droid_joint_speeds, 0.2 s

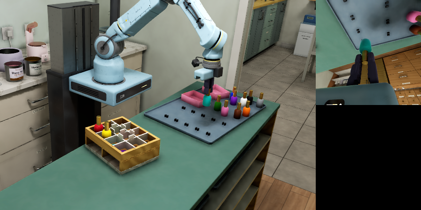R joints -10 41 -32 86 7 65 -35, 635 -92 1051, 7 -1 -100, 19 98 0, 14. Torso joints 580. Base. Camera 1105 -1252 1524, -47 78 -41, 84 54 7

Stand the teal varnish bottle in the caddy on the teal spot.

[0.33, -0.06, -0.08, 0.12, 0.07, -0.07, -0.02, 1.00, 0.000, 0.000, 0.000, 0.00]
